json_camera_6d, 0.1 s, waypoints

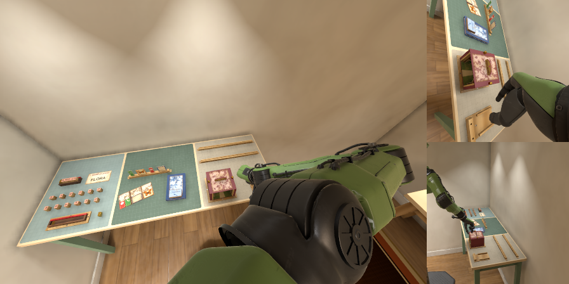R 173 185 743, 41 46 79, -71 -38 60, 17, tips 15 25 124, 16 69 126, 6 44 74, -10 40 66. Base. Head -43 49. Camera 886, 0 -66 -76
{"arm": {"position": [0.173, 0.185, 0.743], "rotation": [-0.574, 0.802, -0.167, -0.706, -0.382, 0.596], "gripper": 0.017, "thumb": [0.015, 0.025, 0.124], "index": [0.016, 0.069, 0.126], "middle": [0.006, 0.044, 0.074], "ring": [-0.010, 0.040, 0.066]}, "base": [0.000, 0.000, 0.000], "head": [-0.754, 0.856]}

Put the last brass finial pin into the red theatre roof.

{"arm": {"position": [0.180, 0.188, 0.733], "rotation": [-0.576, 0.801, -0.163, -0.689, -0.368, 0.625], "gripper": 0.017, "thumb": [0.015, 0.025, 0.124], "index": [0.016, 0.069, 0.126], "middle": [0.006, 0.044, 0.075], "ring": [-0.010, 0.040, 0.065]}, "base": [0.000, 0.000, 0.000], "head": [-0.749, 0.857]}
